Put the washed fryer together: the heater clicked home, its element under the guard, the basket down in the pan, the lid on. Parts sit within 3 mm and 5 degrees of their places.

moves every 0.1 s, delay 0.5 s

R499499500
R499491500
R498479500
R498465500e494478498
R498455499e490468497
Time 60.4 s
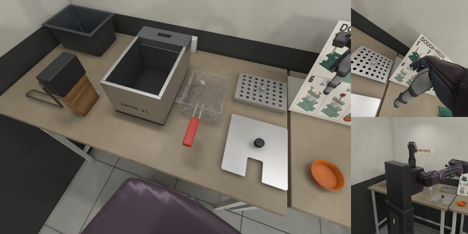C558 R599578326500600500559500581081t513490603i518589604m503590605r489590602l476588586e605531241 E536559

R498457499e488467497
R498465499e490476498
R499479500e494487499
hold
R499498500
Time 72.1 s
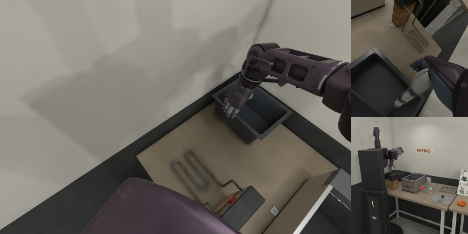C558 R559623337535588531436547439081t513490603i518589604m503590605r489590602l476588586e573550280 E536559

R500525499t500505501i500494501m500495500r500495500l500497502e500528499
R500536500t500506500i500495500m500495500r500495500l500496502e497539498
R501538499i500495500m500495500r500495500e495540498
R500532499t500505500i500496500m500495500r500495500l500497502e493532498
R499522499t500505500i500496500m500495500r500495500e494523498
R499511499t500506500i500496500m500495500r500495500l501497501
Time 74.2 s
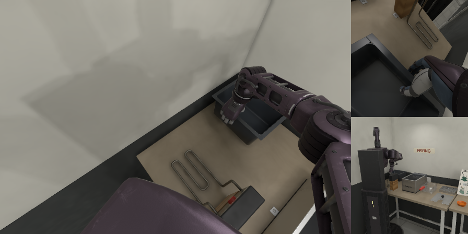C558 R559642337535588531436547439034t513515604i517562606m504562605r490562602l477564592e570569280 E536559

Rt500505500i500494500m500495500r500495500l500495500
Rt500505500i500494500m500495500r500495500l500494500
Rt500505500i500494500m500495500r500495500l500494500
Rt500505500i500493500m500495500r500495500l500494500
Rt500505500i500499499m500495500r500495500l500494500
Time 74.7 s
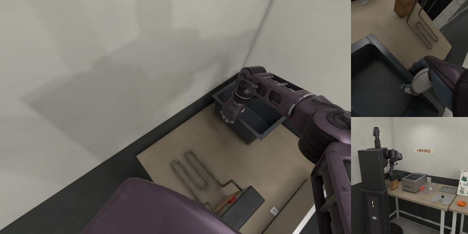C558 R559642337535588531436547439020t513521605i517553606m504554605r490554602l477557592e570569280 E536559

Rt500505500m500495500r500495500l500495500
Rt500504499i500498498m500498499r500496500l500496500
Rt502523490i499483494m500494496r500495500l501495500
Rt506539474i498475488m501489492
Rt508545463i499470482m501485490r502492495
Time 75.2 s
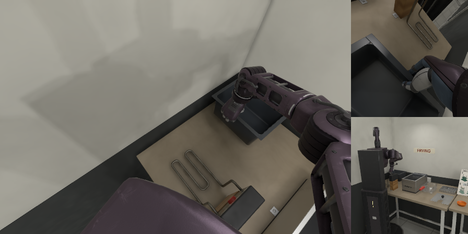C558 R559642337535588531436547439005t513528605i518546606m504546606r490546602l476548592e570569280 E536559

Rm501486491r502491495l501496498
Rt508543465m501486492
Rr501494497
Ri498471482r501494497
hold
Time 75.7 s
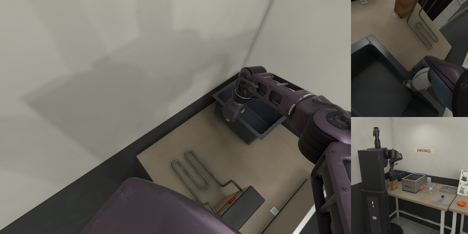C558 R559642337535589531436547439000t513532604i516544605m503544604r489541603l476542593e570569280 E536559

hold
hold
hold
hold
R500498500
hold
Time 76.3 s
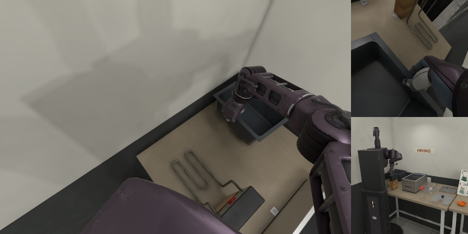C558 R559642336535589530436546438000t515533603i517544606m504543604r490539602l476541592e569569280 E536559

Rt505542466i497470481l502497499
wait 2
R499487499
R499474497501502499500
R501461487501507499500e526467493
R503456475501513499500i497469480r501497498l499500500e534452486
R505455466501518499500e537449480
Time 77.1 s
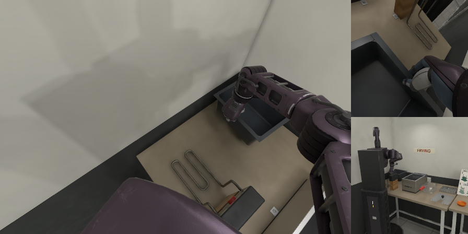C558 R559642336535589530436546438000t515533603i518544606m504543604r490539602l477541592e569569280 E536559

R505457463500520499500
R505459463500520499500
R504458464500521499500t503542466i497469479m500488492r500498499l501499500
R505459465500521499500
R506461465499521500500
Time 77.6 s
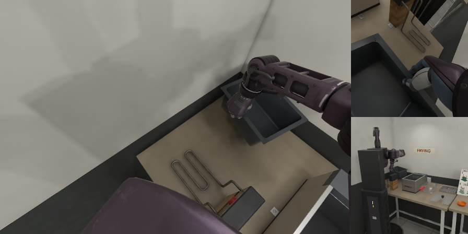C558 R560627330537589526429546446000t516533603i518544606m504543604r490538601l477539591e578557276 E536559

R509463467499521500500
R511467469499520499500
R513471471500520499500
R515475473500520499500
R518479475499520499500
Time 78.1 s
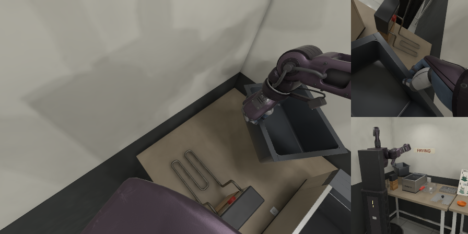C558 R563608312543589512415545474000t515533603i518544606m505543604r490538601l477539592e593539263 E536559

R520483477499520499500
R523487479499520499500t503542467m500488493r500498499l502499499
R525491481499520499500
R527494482499520499500e506497471
R528497484499520499500e505498472
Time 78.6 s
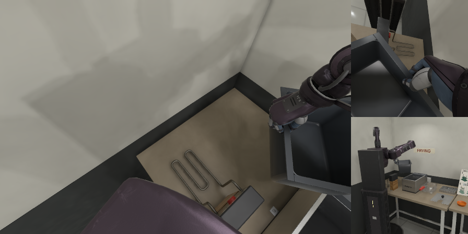C558 R571594297543590497410543504000t515533603i518544606m505543604r490538601l477539592e602529246 E536559

R529497485499520499500
R529497485499519499500
R528498485499518499500
R527498486499518499500t502542467i497468478m502490494l500499500
R521498488499514499500
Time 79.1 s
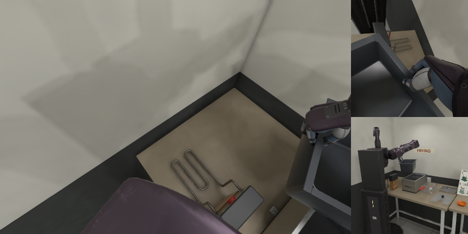C558 R583589287538591482416542535000t515533603i518544606m502542604r490538601l478539591e607527229 E536559

R513497492499510499500
R505497496
hold
R498498500498500498500
hold
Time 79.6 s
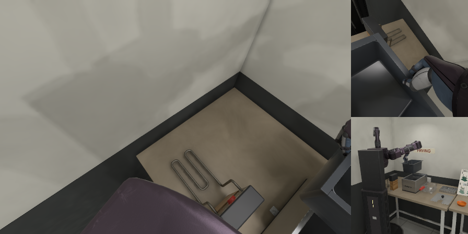C558 R598589279529591471431541560000t515533603i518544606m503542604r490538601l477540592e609529216 E536559

hold
R498498500498500499500 B496499500
B484496500
B469493500
B456490500
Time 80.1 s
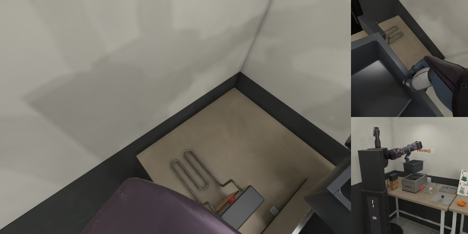C558 R601589277527591469435541564000t515533603i518544606m504543604r490538601l477540592e610530213 E536559

B450488500
B450488500
Rt501542467m500489494r500499500 B459490500
B473494500
B490498500
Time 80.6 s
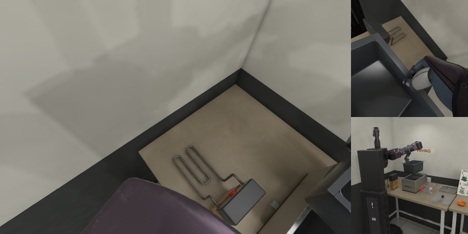C559 R600589276527591468435542563000t515533603i518544606m504543604r490538601l477540592e609529213 E536558

Ri496468477m500489494r501497499l501498499
hold
hold
hold
hold
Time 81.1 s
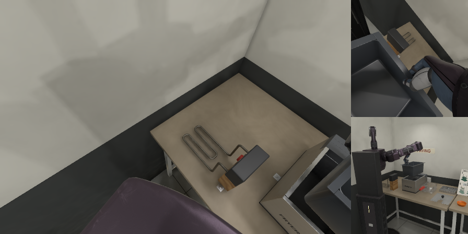C558 R601589278528591469435541564000t515533603i518544606m505543604r489538601l477540592e611530216 E536559

hold
hold
hold
hold
hold
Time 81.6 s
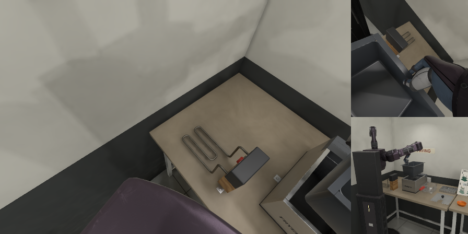C558 R601589277527591469435542564000t514533603i518544606m502542604r490538602l477539592e609530213 E536559

E497500
E481500
E452500
E417499
E387499
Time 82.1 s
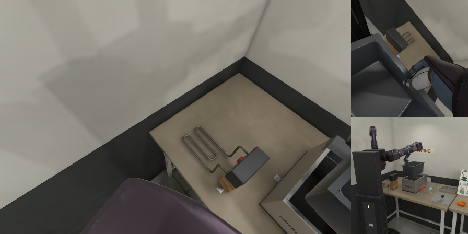C558 R601589277527591468435542564000t514533603i518544606m502542604r490538602l477539592e609530213 E536559

E370498
Rt501542468i496467477l500499499 E367499
E380499
E407499
E442499
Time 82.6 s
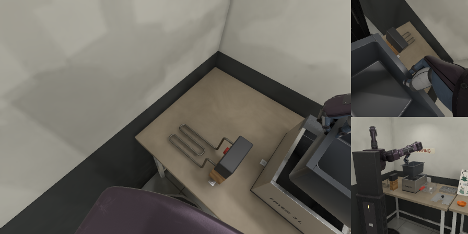C558 R589589298534591475423542548000t514533603i518544606m502542604r490538602l477539592e611530238 E523558

hold
hold
hold
hold
hold
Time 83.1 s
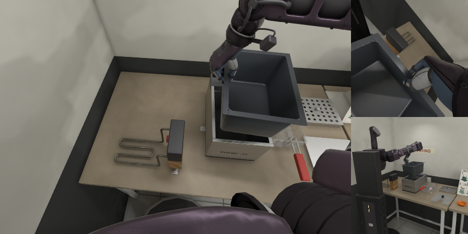C558 R533589338542591500409542494000t514533603i518544606m502542604r490538602l477540591e587530302 E488558

hold
R498509499500498499500
R498522501499496499500
R498537502498494499500
R498546502498494499500
R499550501499496500500
R499550499
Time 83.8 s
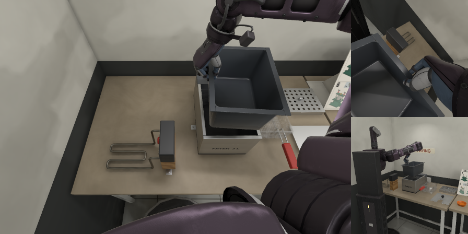C558 R527589340542591502410542488000t514533603i518544606m502542604r490538602l476540591e583530307 E484558

R499542498501500502500i496467476m503490494l499499500
R499532498501500504500
R500522498500500504500e503512499
R500516499500500503500e502507499
R499508499500500502500e502505499
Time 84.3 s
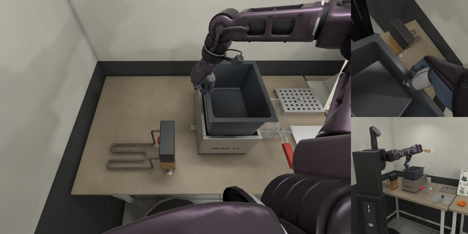C558 R526608341540591503411540480000t514533603i518544606m502542604r490538602l476540591e580538311 E484558

Re500501500
hold
hold
hold
hold
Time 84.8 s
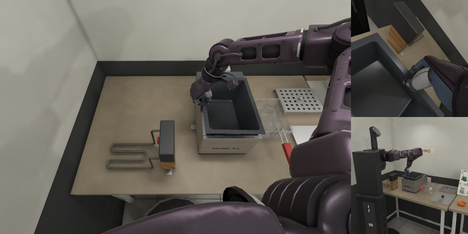C558 R526625341533594503408533479000t514533603i518544606m502542604r490538602l476541592e580546312 E484558

hold
R498497498
hold
Rm502490495l500497499
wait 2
R499499498501500500500t499525487i498481490m500495497r500499500l500499500
Rt499500500i499500500m499499499r500501500l500501500
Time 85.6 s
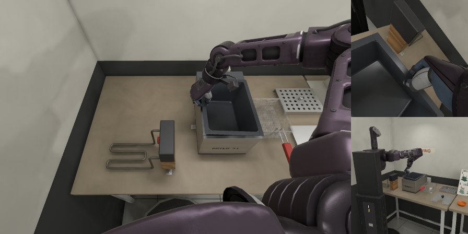C558 R526625341532595503407532480000t514533603i518544605m502542604r490538602l476540592e580547312 E484558

Rt500498500i500502500m499502500r500502500l500502500
Rt500497499i500505500m499505500r500505500l500504500
Rt499493499i500513500m499512501r500517501l500512500
Rt499481500i500523499m500520501r500526500l501526499
Rt498480500i500525498m500517501r500526499l500521500
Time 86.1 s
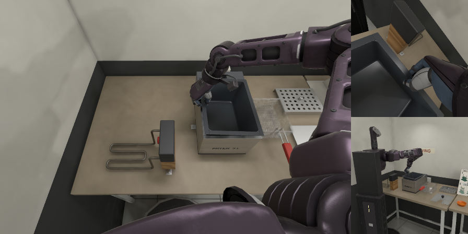C558 R526625341532595504407532480000t514532604i518544605m504542605r490538602l476540592e581547312 E484558

Rt499491500i500522497m500512500r500513499l500512500
Rt499500500i500505500m501505500r500503500l500504500
Ri500495502r500498500l501502500
Ri500493502r500498500
Ri500495501
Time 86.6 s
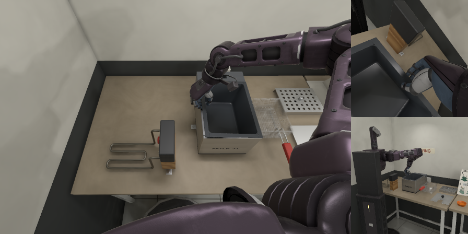C558 R526625341532595504407532480021t514521604i517554605m502554605r490555603l476554592e581547312 E484558

Rt500501500
hold
hold
R499487499t500488500i500512500m500512500r500512500l500511498
R499476499500499500500t500480500i500518500m500520500r500517500l499517495
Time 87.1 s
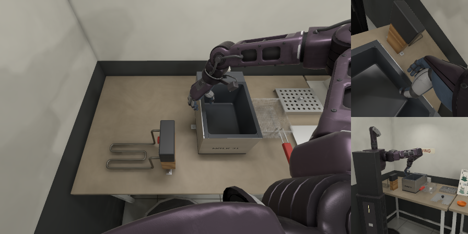C558 R526625341532595504407532480042t512512604i517568605m504566605r490567602l477568592e581547312 E484558

R497473496499494500500r500515500
R494478493499487500500i500509499r500509500
R491484490499480501500
R490490488499475501500
R490494487499473501500
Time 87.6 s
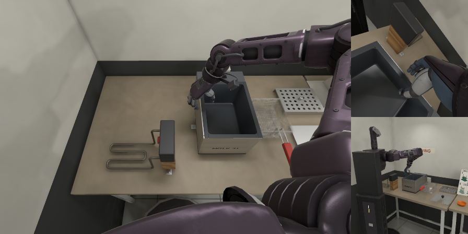C558 R526622341532595504407532480053t512507605i517573606m504572606r489573602l477575591e581546312 E484558

R490494486499472501500e490495506
R489494486499472501500e488494507
R489493487499471501500e488496507
R489494487499471501500
R490494487499472501500
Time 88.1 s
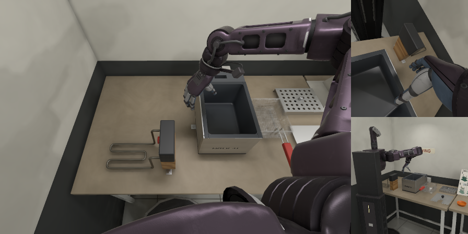C558 R523614337528595512417531453080t512493604i517586605m504585605r489585603l476585587e581543312 E484558

R490494487499472501500
R490494487499472501500e485489506
R489494487499472501500e483484506
R489494487499472500500e481483506
R490495487499472500500e482485505
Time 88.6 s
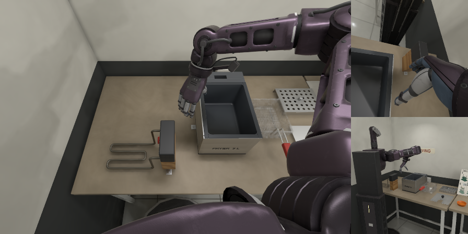C558 R518611332518596522449528419080t512493604i517586605m504585605r489585603l476585587e575541315 E484558

R490495488499473500500e481483504
R490496487499472500500e479484504
R490497487498472500500e478483503
R490498488498472500500e478488503
R489498488499472499500e477487502
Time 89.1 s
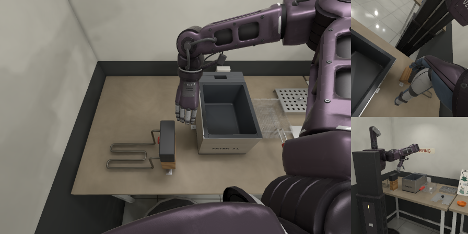C558 R512609326504596526493526404080t512493604i517586605m504585605r489585603l476585587e567537318 E484558

R489498488499472499500e475487502
R489499488499472499500e476488501
R489499488499472499500e475487500
R490500488499472499500e476489499
R489499488499472499500e475489498
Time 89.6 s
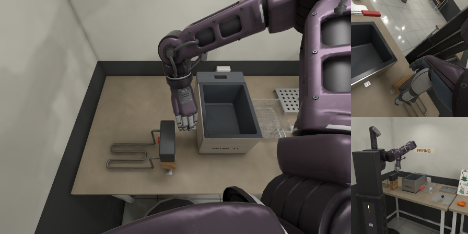C558 R507607320492597523539524411080t512493604i517586605m504585605r489585603l476585587e557529320 E484558

R489500488499472499500e474487496
R489499488499471499500e474487495
R489499488499472499500e478492496
R489500488499472500500e479493496
R489500488499472500500e479493495
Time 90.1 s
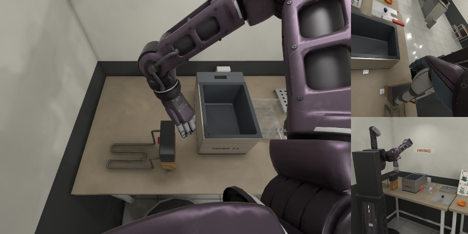C558 R502607314484598515576522439080t512493604i517586605m504585605r489585603l476585587e544523320 E484558

R490500489499474499500e482495496
R491502490499478499500e484499497
R493510493499485499500
R496516496500492500500
R498513498500497500500
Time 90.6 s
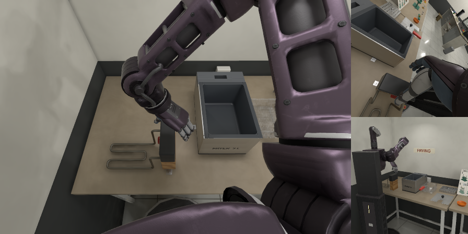C558 R497607309480598504596520483080t512493604i517586605m504585605r489585603l476585587e532518319 E484558

hold
hold
R500500499
hold
R499506500t500506500i500494500m500495500r500496500
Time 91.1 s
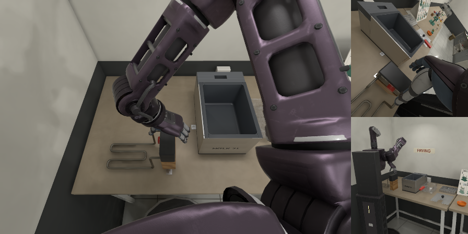C558 R494611305481598498598519510080t512493604i517586605m504585605r489585603l476585587e524519318 E484558

R499517500
R499524500t500505500i500494500m500495500r500496500
R499524500501501500500t500504500i500494500m500495500r500496500
R499517499t500505500i500494500m500495500r500496500
R499509499t500505500i500494500m500495500r500496500l500503499
R500502499500500500500t500505500i500494500m500495500r500496500
